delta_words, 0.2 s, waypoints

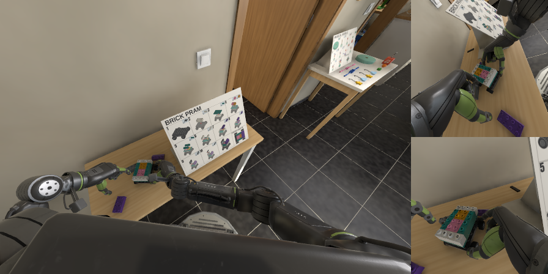R -244 632 251, -73 68 -1, -1 -1 100, 51, tips 17 3 124, 16 93 126, 7 45 65, -10 42 58, -21 41 53. L -350 556 182, 2 100 -1, -52 0 -85, 53, tips 15 0 124, 15 -94 126, 6 -44 74, -10 -41 65, -22 -39 59. Base. Camera 1424, 0 80 59, 100 0 0

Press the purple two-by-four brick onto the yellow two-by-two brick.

R right 1 down 5 near 1 tipaway 0 close 15t497507500i499493501m500500500r500500500l500500499 L left 9 down 9 near 15 tipnear 2 ccw 8 tipright 4 close 1t500500500i500500500m500500500r500500499l500500499 B500500500
